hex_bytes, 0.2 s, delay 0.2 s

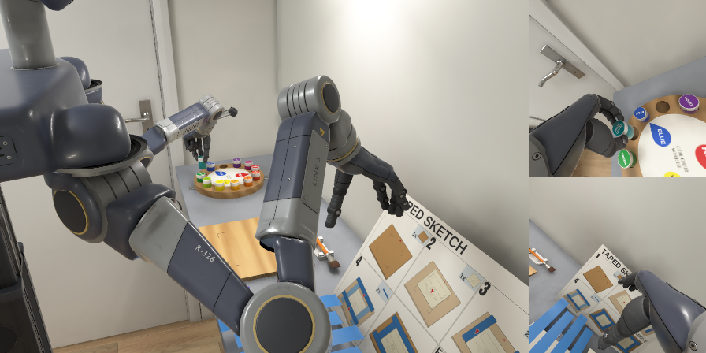R 153 369 656, 0 100 0, 90 0 43, 96, tips 15 -12 123, 21 106 124, 4 106 125, -13 107 122, -28 104 102. L -235 583 1453, 0 100 0, 60 0 -80, 23, tips 15 -28 124, 24 -66 125, 6 -66 125, -10 -42 56, -22 -41 51. Base. Camera 673, -1 41 91, 100 2 0

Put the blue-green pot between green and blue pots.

800800800800800800000800800800800800800800800800800800800800800800804802817800800800E94800800800800800800800800800800800800800800800800800800
